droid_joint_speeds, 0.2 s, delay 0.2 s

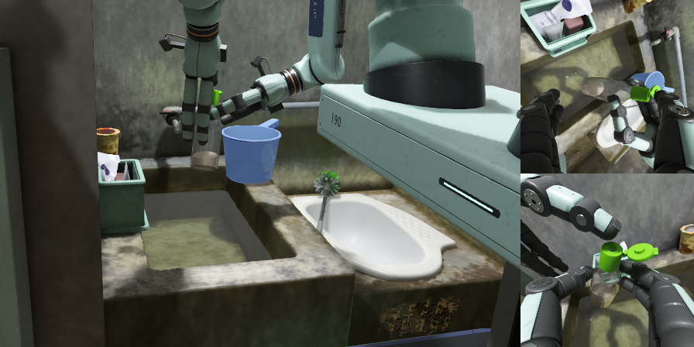R joints 94 45 -3 110 55 86 -87, 252 -659 231, 92 5 -38, -10 -93 -36, 41, tips 0 -34 176, 15 26 178, -15 32 177. L joints -69 99 -7 28 7 59 109, 285 -604 266, -13 -46 -88, -35 -81 48, 152, tips 0 92 177, 15 -91 178, -15 -91 178. Torso joints 308. Camera 532 574 526, -29 -90 -32, -96 29 5

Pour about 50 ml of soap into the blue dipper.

[-0.21, -0.29, -0.24, 0.10, 0.30, -0.46, 0.31, 0.83, 0.000, 0.000, 0.000, 0.000, -0.006, -0.002, 0.000, 0.007, -0.001, 0.03, -0.43, 0.05, 0.79, 0.07, -0.33, -0.10, 0.00, 0.000, 0.000, 0.000, 0.000, 0.000, 0.000, 0.000, 0.000, 0.000, 0.000]
